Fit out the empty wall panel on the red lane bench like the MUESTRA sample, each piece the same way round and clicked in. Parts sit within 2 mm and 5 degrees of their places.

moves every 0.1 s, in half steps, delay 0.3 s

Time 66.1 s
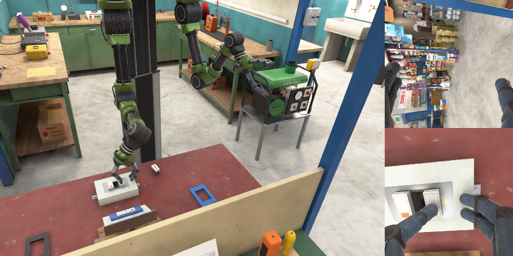C532 R438714477498600498590503543030t500476645i512523646m488523647e423661565 L591618554566526429482597519126t500575645i512426647m488426647e522655627

R554448558502490498500t500498499
R571456578500488498500t500502498
R583470588500486500500
R589484590500484500500
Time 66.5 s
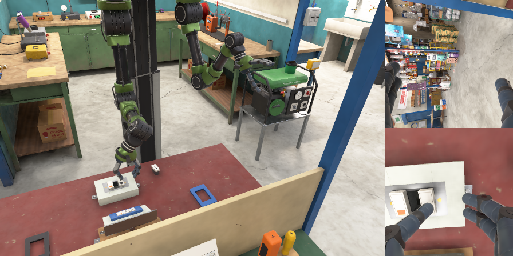C532 R442709480500600500589500546041t500469647i512527646m488527647e422661568 L591618553566526429483597519126t500575645i512426647m488426647e522655627

R591496590502484500500
R589506586502484498500
R576512577502486498500
R562518563502488498500
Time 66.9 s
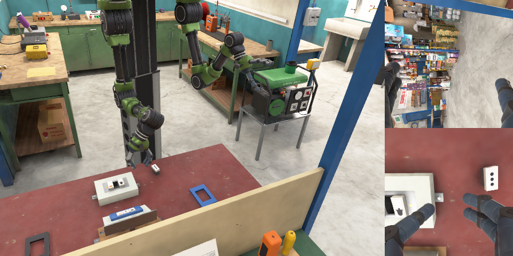C532 R457705495499600499585501553039t500471646i512527646m488527647e421662573 L591618553566526429482597519126t500575645i512426647m488426647e522655627

R539522543
R521524524
hold
hold
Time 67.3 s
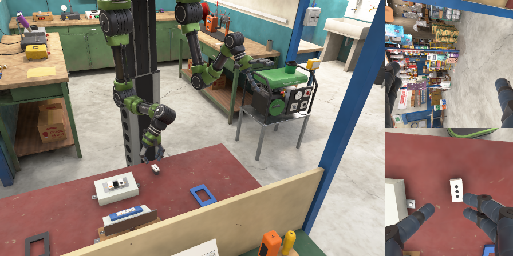C532 R466708505500600500581500558039t500472646i512527646m488527647e420662575 L591618553566526429483597519126t500575645i512426647m488426647e522655627

hold
R498502500
hold
hold
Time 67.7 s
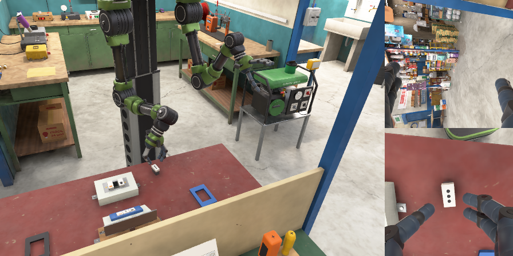C532 R467710505500600500581500559039t500472646i512527646m488527647e419662576 L591618553566526429482597519126t500575645i512426647m488426647e522655627

hold
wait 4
R498520502
R496538503498500500500t500503500i500497500m500497500
R497554505t500506498i500497499m500496499
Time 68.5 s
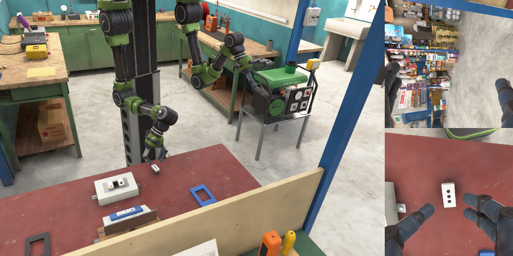C532 R467710505500600500581500559039t500472646i512527646m488527647e419662576 L591618553566526429483597519126t500575645i512426647m488426647e522655627

R496554503t500502500i500498500m500498500
R498546502t500505498i500496499m500496499
R498534502t500499501i500500501m500500501
Rm500501500
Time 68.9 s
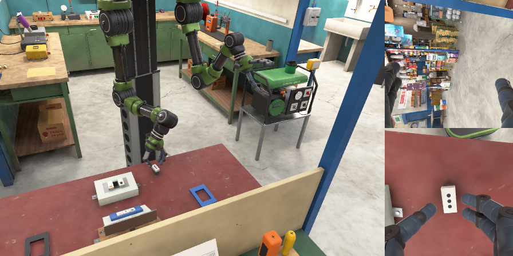C532 R467718505500600500581500559032t500475645i512525646m488524646e419662576 L591618553566526429482597519126t500575645i512426647m488426647e522655627

R498510502
hold
Rt500505500i500495500m500496500
Ri500494500
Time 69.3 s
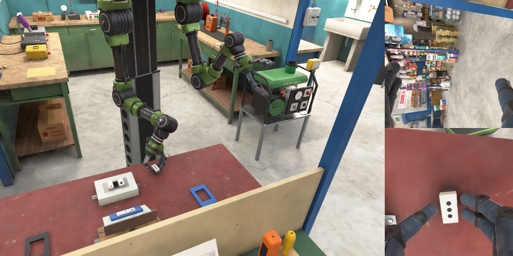C532 R467721505500600499581500559033t500475646i512525647m488525646e419662576 L591618553566526429483597519126t500575645i512426647m488426647e522655627

Rt500506500i500494500m500495500
Rt500504500i500495500m500495500
Rt500501500i500498500m500499500
Rt500506498i500495498m500496499
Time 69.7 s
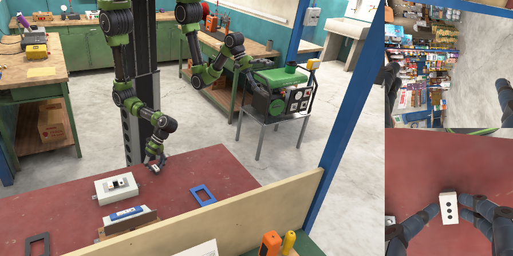C532 R467721505500600499581500559024t500479646i512520647m488521646e419662576 L591618553566526429483597519126t500575645i512426647m488426647e522655627

R500496500t500512495i500491496m500492497
R500488500t500514494i500490496m500490496
R500476500t500511496m500491497
R498458502t500512496i500489497m500490497
